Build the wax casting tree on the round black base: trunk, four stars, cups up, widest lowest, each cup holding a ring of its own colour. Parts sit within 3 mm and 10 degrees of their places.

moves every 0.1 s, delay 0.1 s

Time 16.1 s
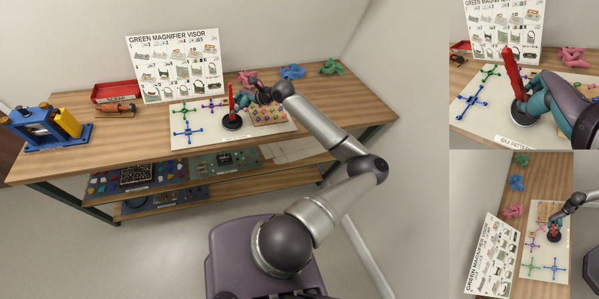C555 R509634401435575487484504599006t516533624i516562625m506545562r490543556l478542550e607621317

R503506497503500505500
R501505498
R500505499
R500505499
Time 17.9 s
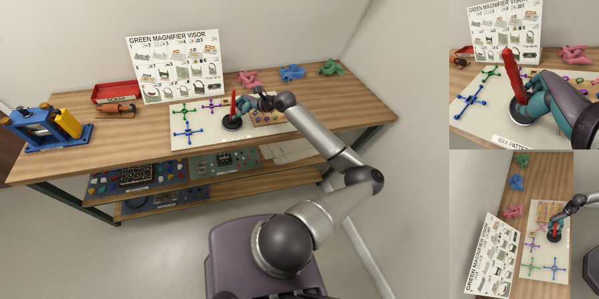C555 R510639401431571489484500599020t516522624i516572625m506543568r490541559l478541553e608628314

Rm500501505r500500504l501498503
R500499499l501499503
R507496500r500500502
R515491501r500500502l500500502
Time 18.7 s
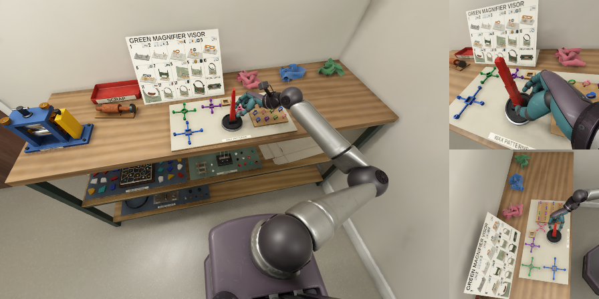C555 R516632401431571489484500599022t515521624i515572625m506544574r490541566l479539559e609624313

R491443497500502498500e497461511
R480443493500504497500e493452513
R465449489500507494500e489442514
R453457485500510492500e483435515
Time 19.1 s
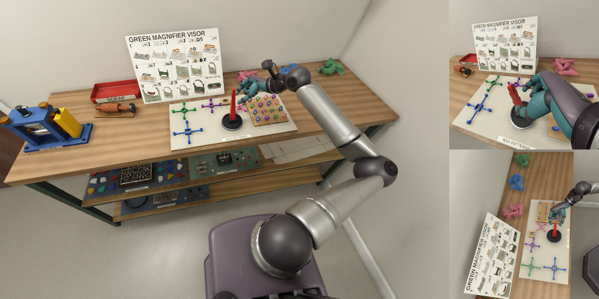C555 R513613401432573491486500599023t515521624i515573625m506544574r490540566l479539559e607608317

R443471483499512490500e476432517
R438483481499514490500e467431518
R436495481499515489500e458432520
R435503480500516488500e447435522
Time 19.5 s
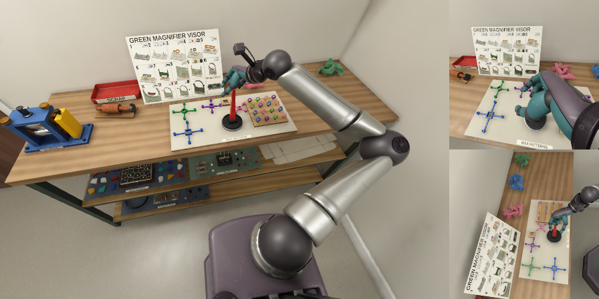C555 R494604396440580499500502600023t515521624i515573625m506544574r490540566l479539559e597585323

R435512480499516487500e438441524
R438521481499516487500e431451526
R445532483499514489500e432466525
R454543486500513490500e438481525
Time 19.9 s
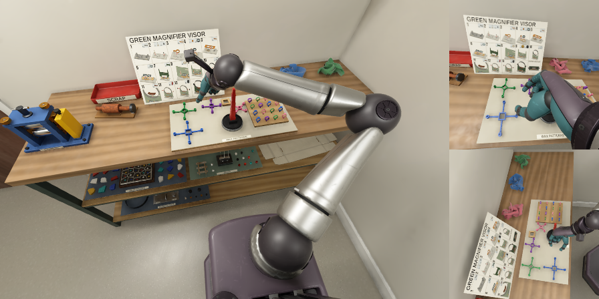C555 R473610390454588507519502598023t515521624i515573625m506544574r490540566l479539559e576568332

R466553490e452498524
R476559492e466512524
R487561495500502499500e479519521
R493559496e486523519
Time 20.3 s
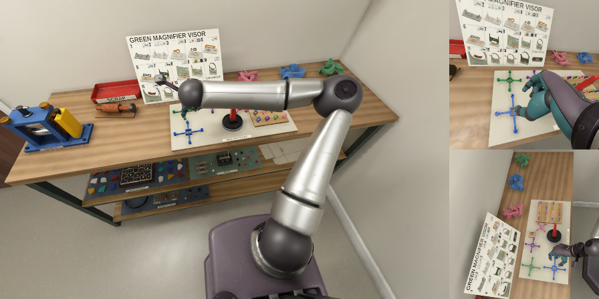C555 R462628387461591511528500596023t515521624i515573625m506544574r490540566l479539559e562569340

R497548497500500500500e491520515
R499535498e495516511
R501520499
hold
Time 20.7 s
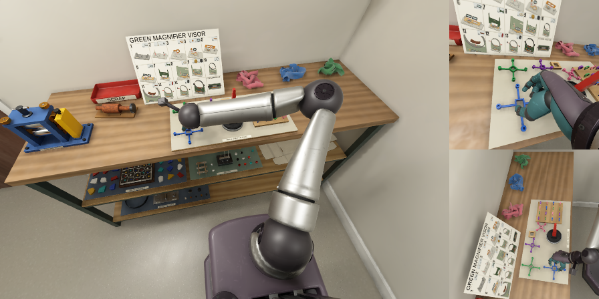C555 R460644386461591512529500596023t515521624i515573625m506544574r490540566l479539559e560575344

R501502499
hold
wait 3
R502499500
hold
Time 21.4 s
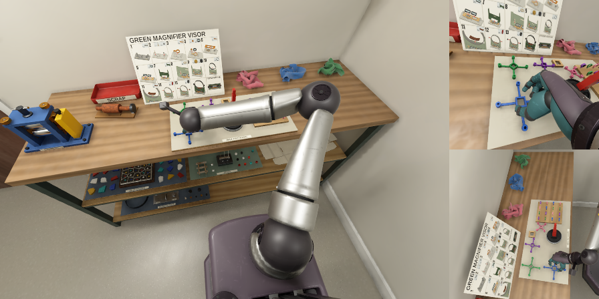C555 R460645386461591511528500596023t515521624i515573625m506544574r490540566l479539559e560575344

R502499500
hold
hold
R501506499
R502513499
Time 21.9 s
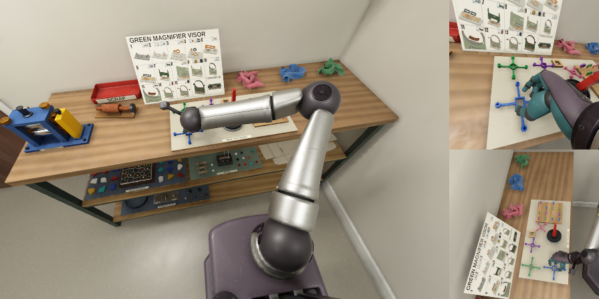C555 R461645386461591512528500596023t515521624i515573625m506544574r490540566l479539559e560575344

R502518498
R501517498
R501512498
hold
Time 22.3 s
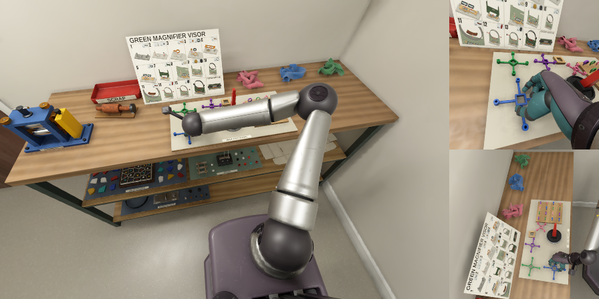C555 R461651386461591511529500596023t515521624i515573625m506544574r490540566l479539559e559578345

hold
Rt500505500i500495500
hold
Ri500495500
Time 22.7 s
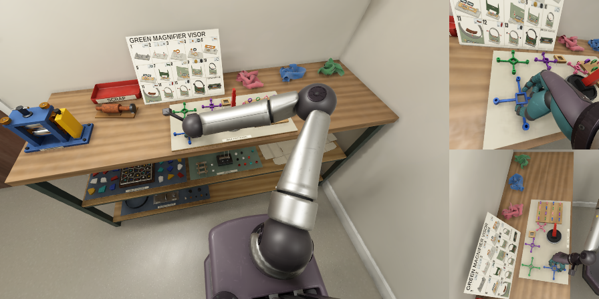C555 R461652386461591511528500596019t515523624i515570626m506544574r490540566l479539559e559578345

Rt499500500i500499500
Rt500506499i500494499
Rt501511497i501489497m500500497r500500497l501501498
R501498499t501515496i502486496
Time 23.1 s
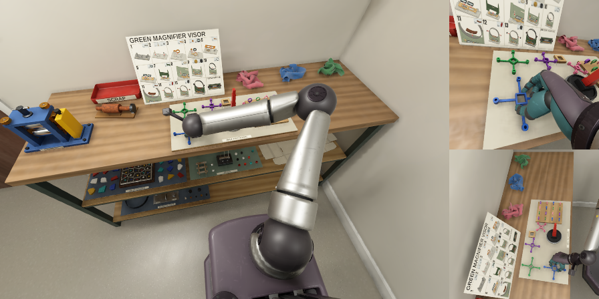C555 R461652386461591511528500596017t515524624i515568625m507544573r490540565l479539559e559578345

R502490499t500512497i501490497m500500497r500500497l501500497
R505480499t500508499i501494499m500500497r500500497l500500498e507493494
R514469499t500506499i501495499m500500497r500500497l500500498e517486487
R525462498m500500497r500500497l500500498e527483480
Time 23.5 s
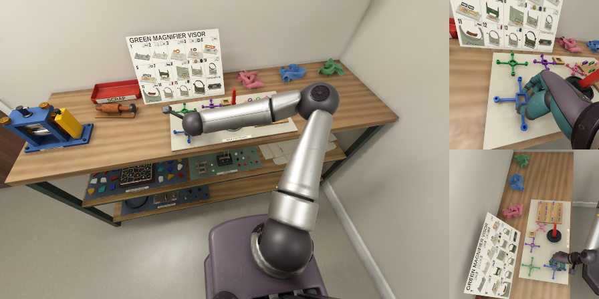C555 R463647386461591511529500596016t515525624i515568625m507544569r490540561l479540556e562575343

R534456497m500500497l500501498e535477472
R539453496i500494499m500500497r500501498l500501498e538478467
R540451497e538479464
R540451497e537483463
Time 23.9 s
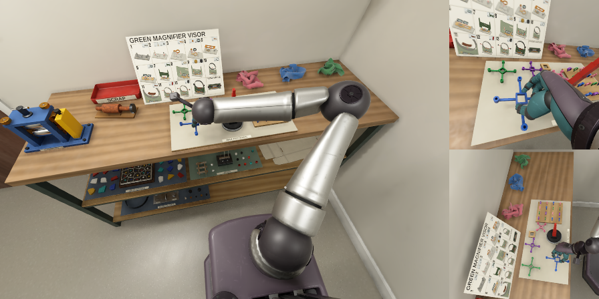C555 R475632385461591512529500596016t515525624i515568625m507544565r490541559l479540553e574568333

R540451498i501493499r499501499e535487463
R541451499e534492465
R542452502e532496467
R542454506i501493498e529500470
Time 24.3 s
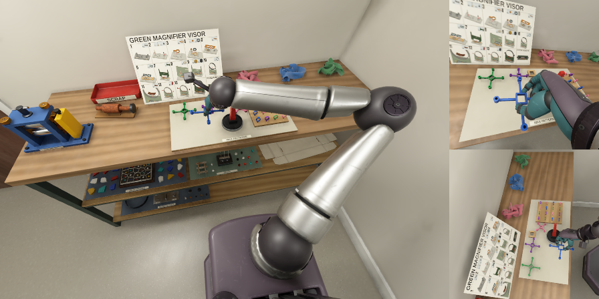C555 R488615385461591512529500596016t515525624i515568626m507544565r490541558l478541553e586564321

R543458513t500508499i501492498m500501499r500501499l500501499e525504475
R543463520t500506499i501494498e521507482
R541472529e516510491
R537482535m500500501e510512499
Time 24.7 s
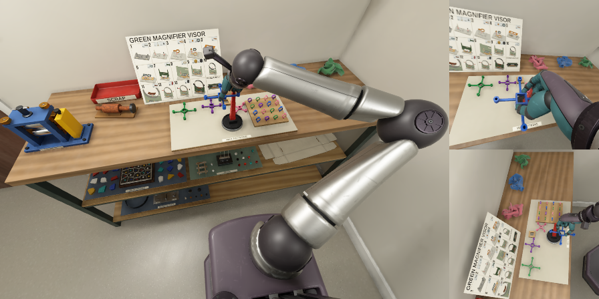C555 R503602391461591511528500596017t515524624i515568625m507545564r490542557l478542552e593566314

R527494531r500500501e506512504
R517502521
R508504510
hold
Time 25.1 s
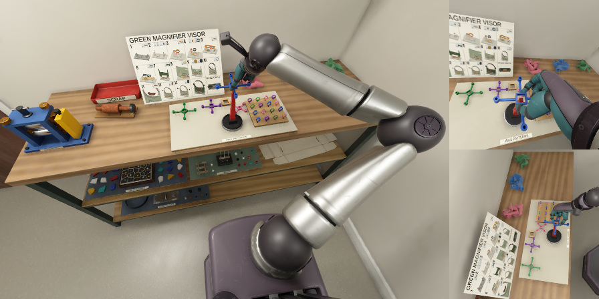C555 R510601400461591511528501596017t515524624i516568625m507545565r490542558l478542552e595569315

hold
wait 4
R499499498
hold
hold
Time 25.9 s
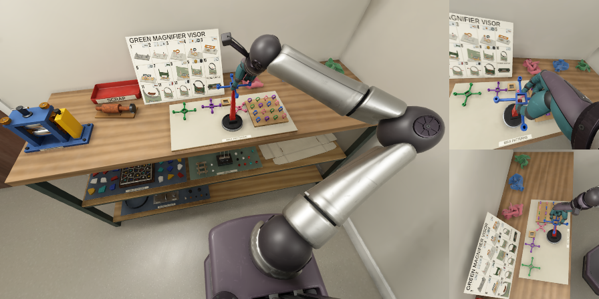C555 R510601400461591511528500596017t515524624i516568625m507545565r490542558l478542552e595569315

hold
hold
R500503500499496500500
R500507501498493501500
R500515501498493501500
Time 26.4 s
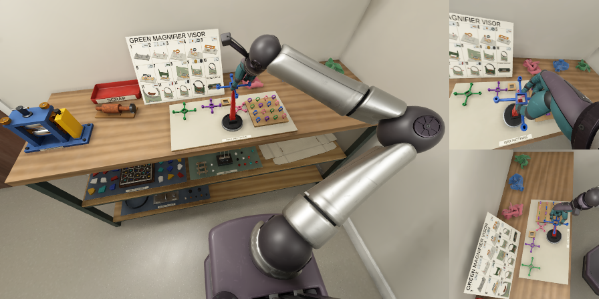C555 R510602400461591510526501596017t515524624i516568625m507545565r490542558l478542552e596571315

R500522500
R500528499e506513503
R500530498e506513503
R501530499e505513503
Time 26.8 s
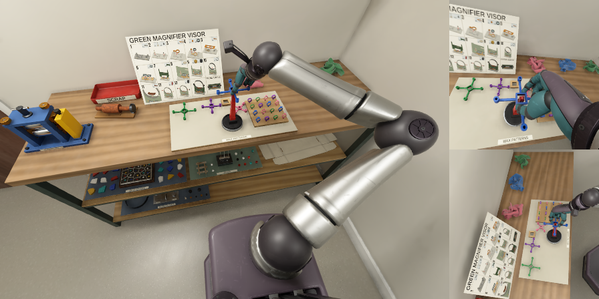C555 R510609401460591507522502598017t515524624i516568625m507545565r490542558l478542552e598575316

R500530499e504510502
R500529499e504511503
R500528499499500501500e504513504
R501524500495500503500
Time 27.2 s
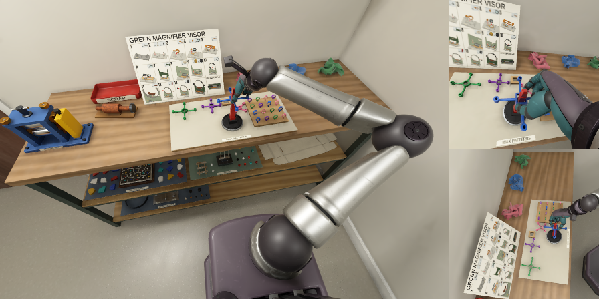C555 R510620401459591507522502598017t515524624i516568625m507545565r490542558l478542552e599579317

R502521502491500506500
R502515503490500507500
R502512502491500506500
R501507500494500504500
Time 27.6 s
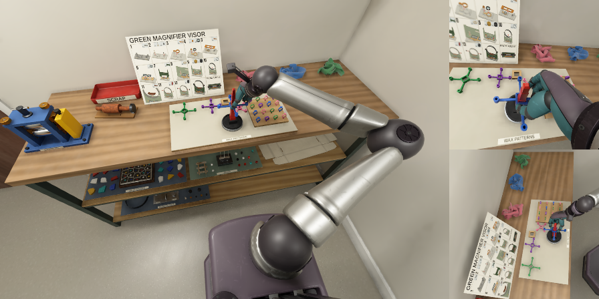C555 R510627401454589498521513597017t515524624i516568625m507545565r490542558l478542552e600585319

hold
R500500499
hold
hold
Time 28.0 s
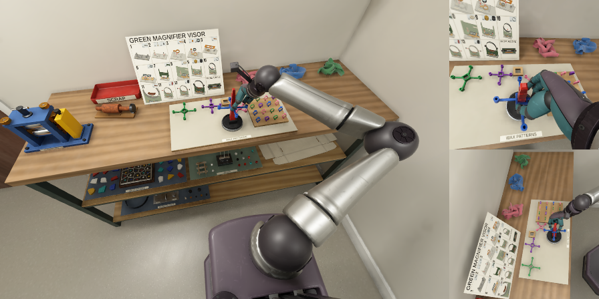C555 R510628401451587495521517596017t515524624i516568625m507545565r490542558l478542552e600586320

hold
Rt501507499i500495500l501499501
R500501500
R501502500
R501503500
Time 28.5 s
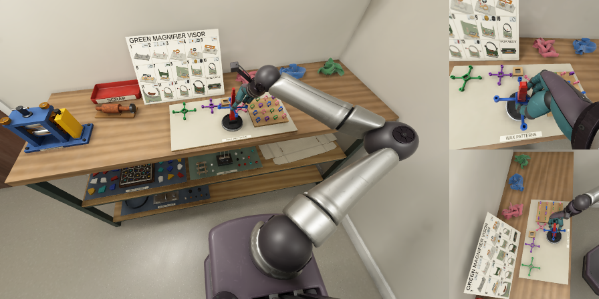C555 R511629401452587495521517596016t516525624i515569626m507545565r490542558l479541553e600586320

R500502499
R499501497
R498500496t500505499i501493498
R498500496
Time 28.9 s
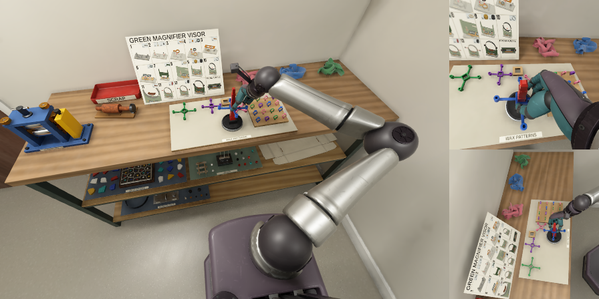C555 R510629401452587495521517596016t516525624i515569626m507545565r490542558l479541553e600586320

hold
R499501498
R500501498501500499500
R499502498503500497500
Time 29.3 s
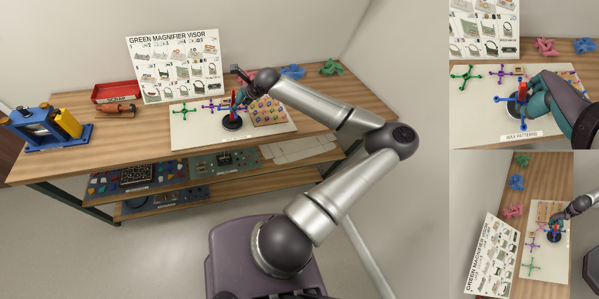C555 R510630401452587495521517596017t516525624i515568625m507545565r490542558l479541553e600586320

R499502498507500495500e500496498
R498503497510500494500
R498504496511500493500
R499505497508500495500
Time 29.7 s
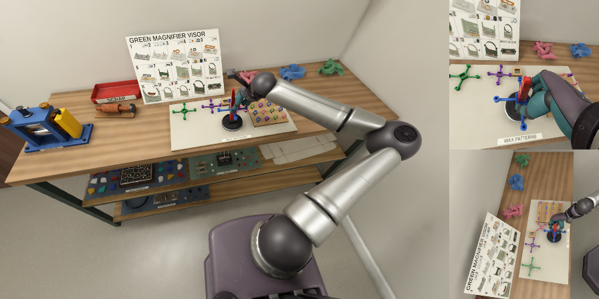C555 R510631400458590503522506597017t516525624i515568625m507545565r490542558l479541553e600584319

R500505499
R501506500
R501506499
R500506499
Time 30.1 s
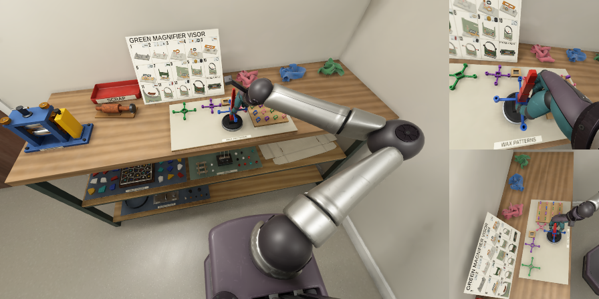C555 R510633400460591507522502598017t516525624i515568625m507545565r490542558l479541553e600583318

R500506499
R500507499
R500507499t499506499
R500507499
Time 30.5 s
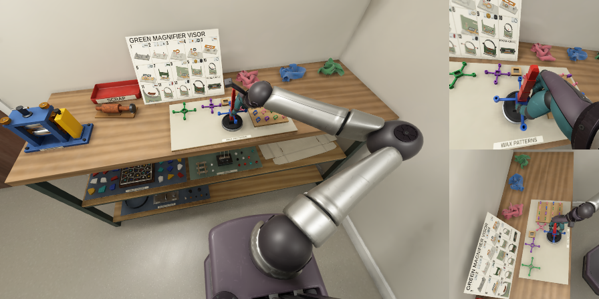C555 R510635400460591507522502598017t515525624i515568625m507545565r490542558l479541553e600584319

R500507499
R500506499
R500506499
R500505499
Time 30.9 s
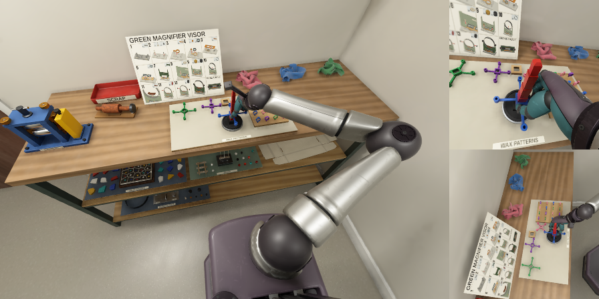C555 R510638400460591507522502598017t515525624i515568625m507545565r490542558l479541553e600585319

R500504499
hold
R500501499
hold
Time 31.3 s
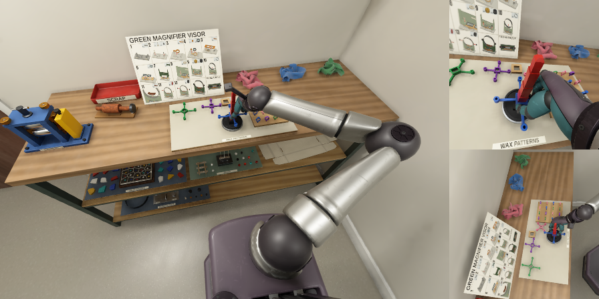C555 R510639400460591507522502598017t515524624i515568625m507545565r490542558l479541553e600585319

hold
hold
Rt500505499i500496500
Rt500502500i500499500
Rt500499500i500501500
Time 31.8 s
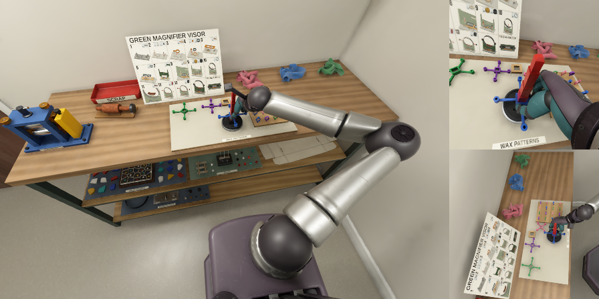C555 R510639400460591507522502598017t515524625i515568626m507545565r490542558l479541553e600585319

Rt500497500i500503500
Rt500496500i500504500
hold
hold
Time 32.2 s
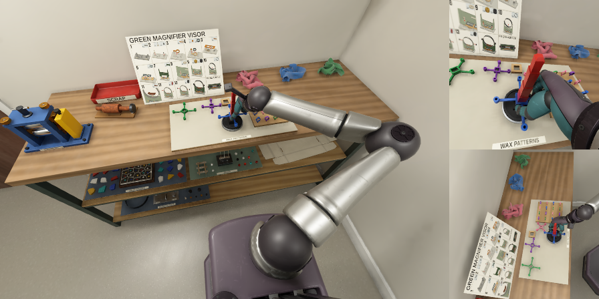C555 R510639400460591507522502598023t515520625i515573626m507545565r490542558l479541553e600585319

Rm500499504r500500502l500499502
R500498499m500499505r500501503l500499504e500503501
R503490499m500499507r500498506e502500497
R508481499500500499500l500500503e503495493
R513474501500498495500m500500503e501487492
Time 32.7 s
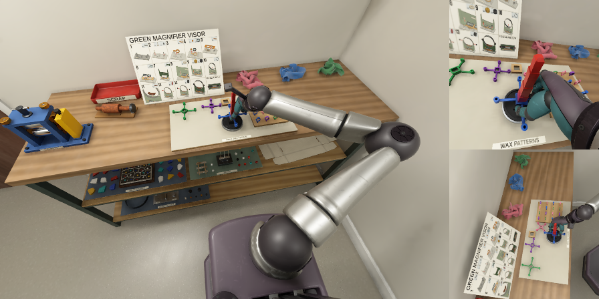C555 R511638400460591507522502598023t515520625i515573626m507543572r490541563l478540557e601585318

R515471503500495491500r500500502l500500502e498483493
R518474508501491486500e494482497
R521478511501489482500t500506500i500494500m500500501l501499502e492483499
R521488511501488480500e491486502
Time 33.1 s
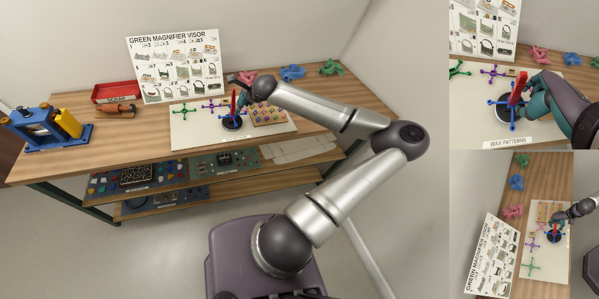C555 R517629402470595505515500599023t515520625i515573626m507543573r490540566l478539559e600579317

R519497510500488480500t500506500i500494500e490489505
R517506509500488480500t500505500i500496500e491492506
R518511510501489480500t500505499i500495499l500500499e491494507
R518515510501489479500t500502500i500498500e492496507
